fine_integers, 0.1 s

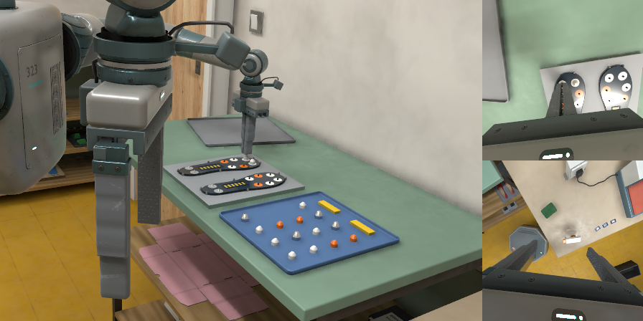R 393 -455 321, 0 0 -100, 0 -100 0, 128. L 478 609 49, 0 1 -100, 57 -82 -1, 3. Base. Camera 503 -920 595, -2 93 -36, 100 5 7
39328,-45480,32121,-31406,-2,29,12800,47826,60918,4950,-29946,-9317,6,310,0,0,0

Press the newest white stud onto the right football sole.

39368,-45453,32116,-31404,-2,24,12800,47889,60951,4875,-29942,-9325,-2,0,-6,9,-2
